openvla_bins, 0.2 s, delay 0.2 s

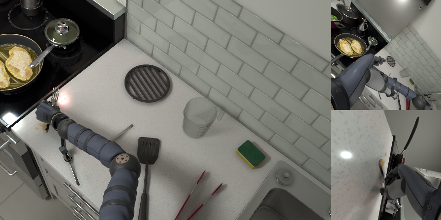R -448 -8 1535, -2 -39 92, -99 -11 -7, 11, tips 14 28 124, 15 65 125, 6 44 75, -10 40 66, -21 39 60. L -514 -34 1079, 92 24 32, 6 71 -70, 96, tips 15 12 123, 21 -106 124, 4 -106 125, -13 -107 122, -28 -104 102. Camera 2300, 12 -51 -85

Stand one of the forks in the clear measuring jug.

128 126 126 128 128 128 29 128 128 128 128 128 128 128 128 128 128 128 128 128 128 128 128 128 128 128 128 128 255 128 128 128 128 128 128 128 128 128 128 128 128 128 128 128
